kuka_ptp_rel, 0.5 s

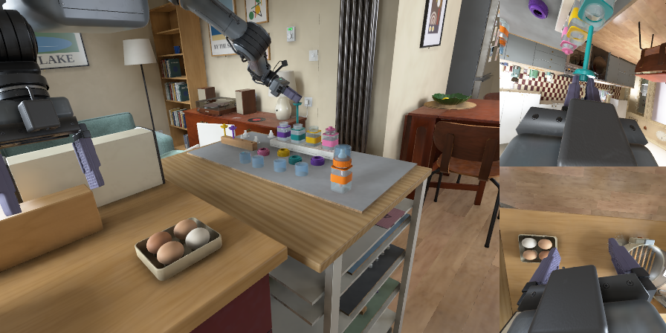R joints -12 -8 20 130 -12 -97 -10, 386 -341 279, 33 -9 -94, -2 -100 9, 94. L joints 52 13 121 94 -3 -100 66, 293 677 236, 81 11 -57, -14 99 0, 15. Torso joints 715. Base. Camera 805 -491 436, -52 77 -37, 84 53 -7

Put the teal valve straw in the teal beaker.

R: PTP_REL {A1 0.01, A2 0.03, A3 -0.06, A4 -0.04, A5 -0.01, A6 0.03, A7 0.08}
L: PTP_REL {A1 -3.60, A2 2.92, A3 6.57, A4 -11.31, A5 -0.46, A6 6.95, A7 -5.32}
L: GRIP(10.8)
